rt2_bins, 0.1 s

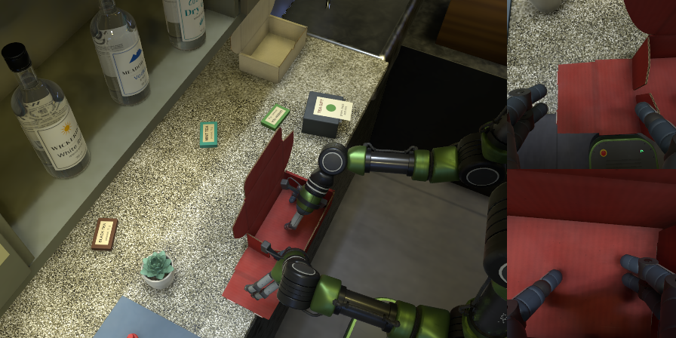R 506 -37 22, 35 1 -94, 17 -98 5, 66, tips 0 -42 145, 12 40 147, -12 42 146. L 473 194 106, 51 -1 -86, -12 -99 -6, 99, tips 0 59 145, 12 -57 147, -12 -57 147. Base. Camera 253 672 1287, 27 -51 -82, -88 -47 0

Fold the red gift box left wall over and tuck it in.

0 128 128 128 128 128 128 99 128 128 128 128 128 128 128 127 128 124 143 124 126 113 130 56 128 128 128 128 128 128 128 128 128 128 128 128
